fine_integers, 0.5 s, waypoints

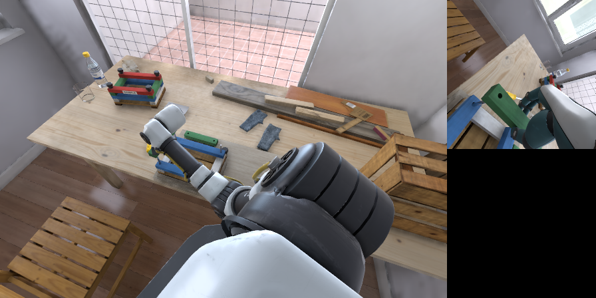R 545 -290 175, 11 -28 -95, 94 34 0, 26, tips 16 26 124, 23 67 125, 6 67 125, -10 43 56, -22 41 51. Base. Head -51 54. Camera 39 -58 793, 37 -45 -81, -77 -64 0
54459,-29042,17462,16528,23557,-2535,2557,1565,2629,12401,2276,6715,12505,587,6658,12527,-1011,4315,5586,-2183,4137,5131,0,0,0,-8824,9395

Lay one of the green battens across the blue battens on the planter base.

54331,-29112,16922,16479,23526,-2661,1101,1821,6235,10896,2151,4816,11910,495,4674,11689,-1024,4345,5561,-2124,4095,5174,17,7,2,-8818,9394
